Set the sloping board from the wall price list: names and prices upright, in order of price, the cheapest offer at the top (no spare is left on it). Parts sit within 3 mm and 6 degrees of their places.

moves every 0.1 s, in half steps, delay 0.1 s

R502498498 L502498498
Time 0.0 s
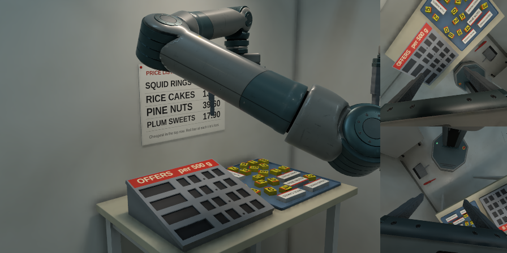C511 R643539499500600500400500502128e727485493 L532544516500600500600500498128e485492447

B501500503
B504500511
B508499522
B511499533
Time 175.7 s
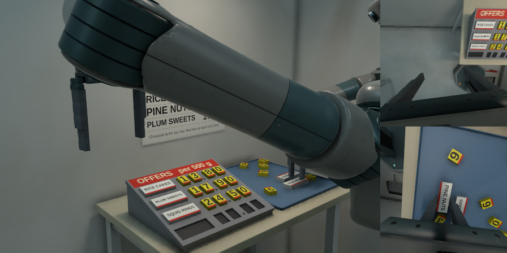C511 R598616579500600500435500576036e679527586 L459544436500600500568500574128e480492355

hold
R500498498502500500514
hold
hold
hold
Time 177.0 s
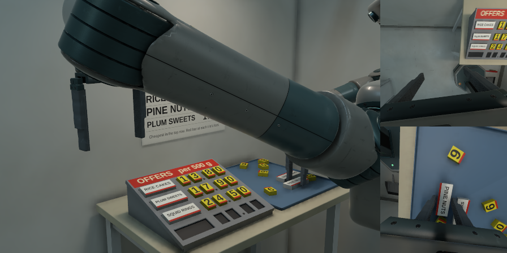C511 R597621578501600500436500577050e678529587 L459544436500600500568500574128e480492355

hold
hold
R502500500500500502484
hold
hold
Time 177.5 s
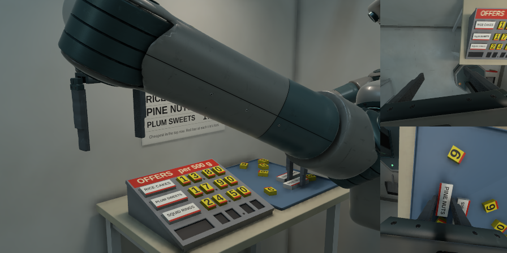C511 R597622578500600500436500577039e678529587 L459544436500600500568500574128e480492355

hold
R500492498500500500494
R500476498
R498454496
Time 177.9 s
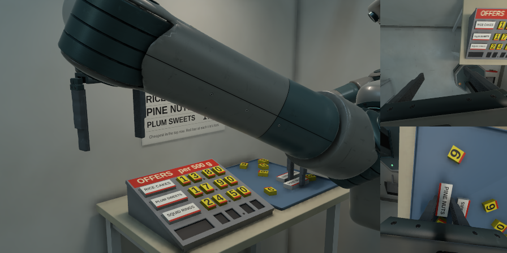C511 R597621578500600500436500577039e678528587 L459544436500600500568500574128e480492355

R491430489502502502500
R475416470e482462502
R451414442504502504500e448450506
R425424414506500505500e411444512
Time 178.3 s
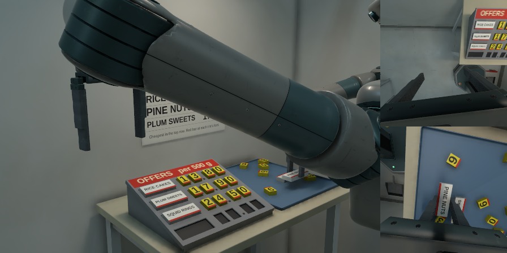C511 R594610575499600502437498577039e677524587 L459544436500600500568500574128e480492355

R405444392508500505500e375446515
R391464377509500507500e349452513
R385478369507500507500e326456505
R384488365507500507500e313460494
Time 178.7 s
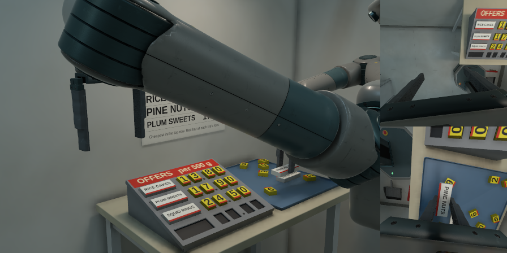C511 R578602558496600507437492577039e655515589 L459544436500600500568500574128e480492355

R382492365507500507500e304466480
R382494365507500507500e300470465
R382494363507500507500e301476450
R384494363507500509500e306482436
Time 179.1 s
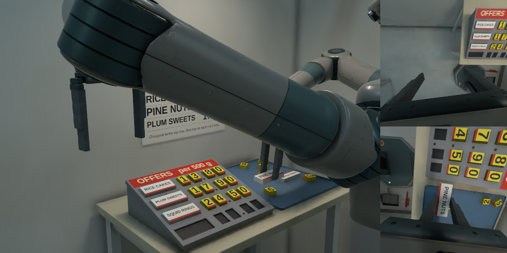C511 R561602540493599511438487577039e632511586 L459544436500600500568500574128e480492355

R384494363507500509500e311486422
R384494365507500509500e320488409
R382494365507500509500e329492398
R382494365507500509500e340494387
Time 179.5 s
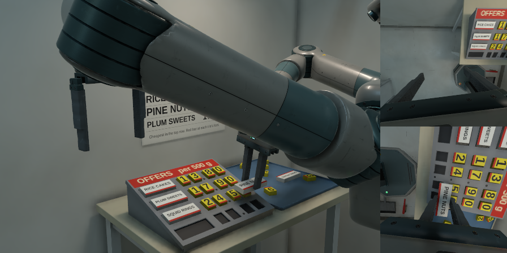C511 R540601517489598515438481577039e595507571 L459544436500600500568500574128e480492355

R382494365507502509500e351496378
R384494365507500509500
R382498367507500509500
R385506373507500509500
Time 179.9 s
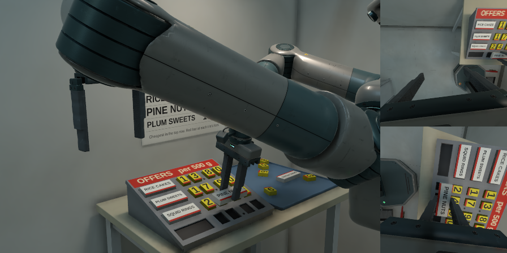C511 R521600496485597519440476576039e572507552 L459544436500600500568500574128e480492355

R390518387509500509500
R404534410
R425550442507500507500
R447556472
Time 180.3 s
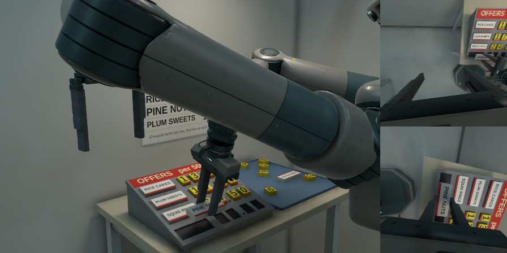C511 R505605480483596524441471575039e558512534 L459544436500600500568500574128e480492355

R469550495502500506500
R484538503
R494522504
hold
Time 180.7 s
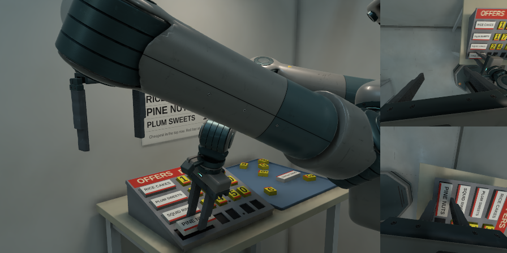C511 R501612479480595524442469575039e555517531 L459544436500600500568500573128e480492355

hold
hold
R502498502
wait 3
R504498502
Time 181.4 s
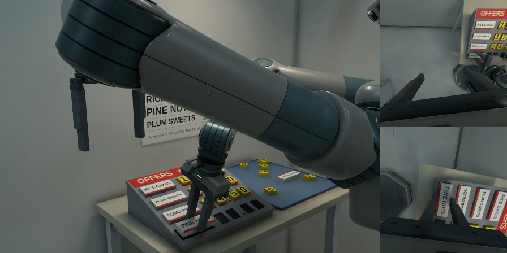C511 R501612480480595525442469575039e555517531 L459544436500600500568500574128e480492355

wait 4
R502498502
R502504500
R500508502
R500512502
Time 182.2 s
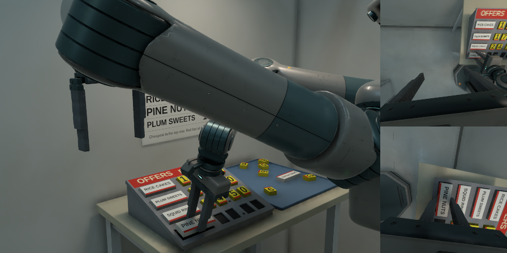C511 R501613480480595525442469575039e555517531 L459544436500600500568500574128e480492355

R500512502
R500512504e496508494
R500512504e496508494
R500508502e495504492
